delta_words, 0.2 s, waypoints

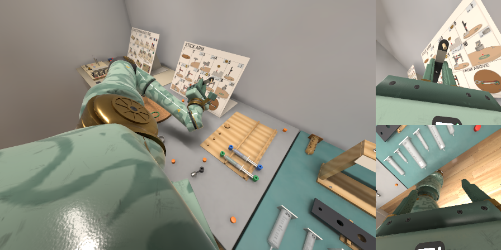R 289 202 -195, 0 100 0, 41 0 -91, 110. L 66 280 536, 24 -21 95, 59 81 3, 19. Base. Head 66 46. Camera 456, 0 72 70, 100 0 0

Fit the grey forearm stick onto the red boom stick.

R right 0 L left 43 up 14 near 1 tipaway 12 ccw 1 tipleft 11 close 19 B500500500
